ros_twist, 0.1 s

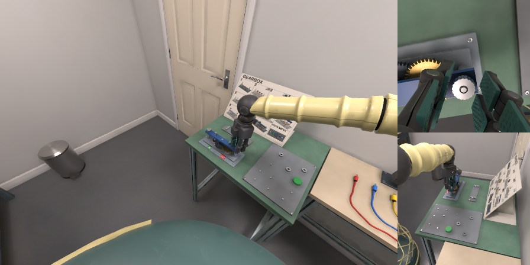R 614 206 92, 1 0 -100, -55 -83 -1, 33. Camera 115 51 642, 57 45 -69, 63 -78 0

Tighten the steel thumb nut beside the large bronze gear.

twist: {linear: {x: -0.004, y: -0.003, z: 0.002}, angular: {x: -0.03, y: -0.03, z: 1.97}}
gripper: {position: 0.033}
